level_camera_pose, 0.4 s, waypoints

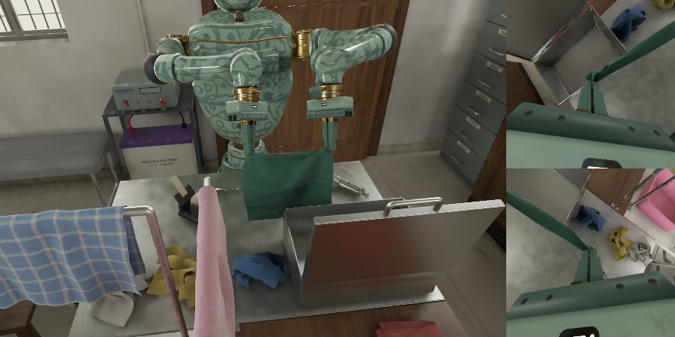R -26 488 750, 1 87 -50, -65 -37 -66, 2. L 184 488 754, 2 86 -50, -69 37 62, 2. Base. Camera 769, -2 59 81, 100 3 0
R494622438501587450435463434002 L546622439502586450431537562002 B500500500

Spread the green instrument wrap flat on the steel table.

R493625437501587451435464433004 L546625438502587451431537562000
